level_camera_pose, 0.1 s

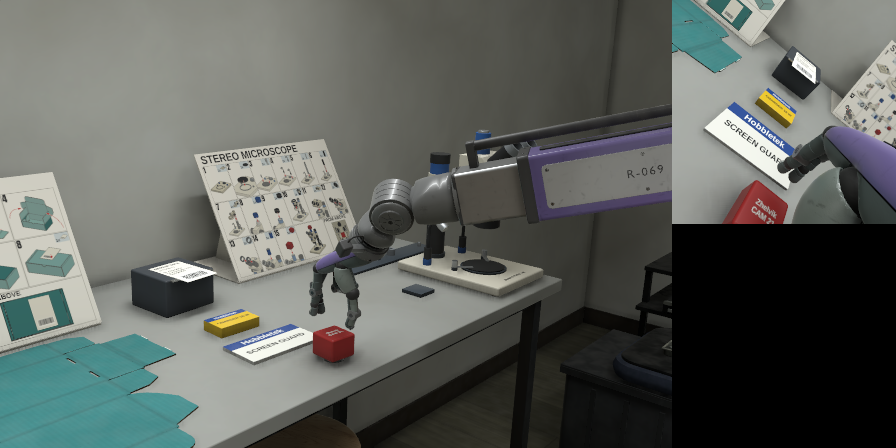R 7 449 1172, 0 100 0, -68 0 73, 64, tips 15 8 122, 23 87 123, 6 87 123, -9 31 78, -18 32 70. Base. Camera 530, 1 24 97, 100 -3 0
R502612543500600500432500573064t500500500i500500500m500500500r500500500l500500500 B500500500

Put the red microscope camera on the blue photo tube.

R502613543500600500432500573064
